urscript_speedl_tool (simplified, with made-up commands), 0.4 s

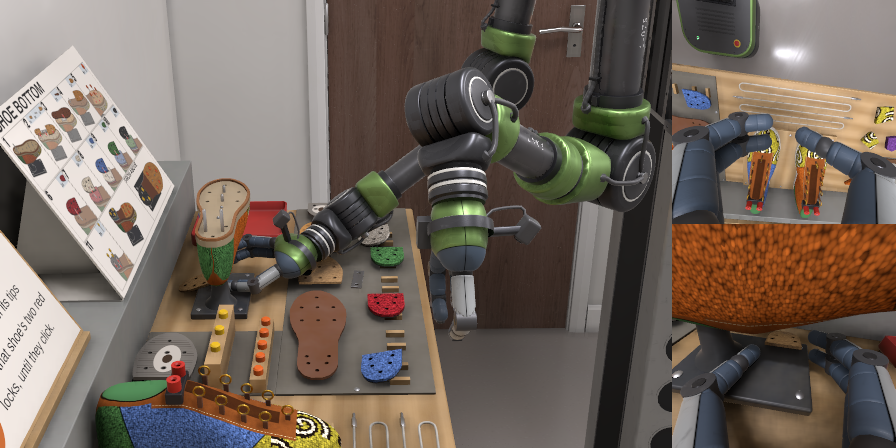R -193 683 1323, -97 22 -8, -13 -20 97, 53, tips 0 -36 146, 12 34 147, -12 35 147. L 119 497 819, 0 100 0, 4 0 -100, 22, tips 0 20 130, 12 -19 131, -12 -19 131. Base. Camera 710, -1 41 91, 100 1 0

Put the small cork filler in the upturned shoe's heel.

right: speedl(in_tool([0.006, 0.000, 0.043, 0.01, -0.02, 0.01]), a=5)
right: rq_move(148)
right: set_thumb([0.000, 0.000, 0.000])
right: set_index([0.000, 0.000, 0.000])
right: set_middle([0.000, 0.000, 0.000])
left: speedl(in_tool([0.000, 0.000, 0.000, 0.00, 0.00, 0.00]), a=5)
left: rq_move(210)
left: set_thumb([0.000, 0.000, 0.000])
left: set_index([0.000, 0.000, 0.000])
left: set_middle([0.000, 0.000, 0.000])
set_base([0.000, 0.000, 0.000])
